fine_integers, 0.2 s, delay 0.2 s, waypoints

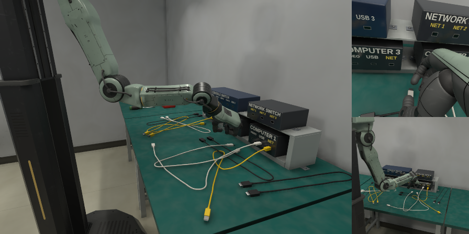R 673 -11 867, 4 43 -90, 99 -13 -2, 15, tips 22 33 129, 23 80 130, 8 53 89, -13 49 79. Base. Camera 392 -838 1211, 6 95 -30, 100 -7 -2
67347,-1083,86694,-21073,-18336,-4578,1459,2238,3269,12863,2302,8020,13012,831,5256,8896,-1340,4867,7939,0,0,0

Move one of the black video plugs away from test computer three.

65165,2583,84600,-15551,-22712,-2985,1532,2240,3250,12865,2304,8077,13038,831,5258,8908,-1342,4867,7949,12,1,7
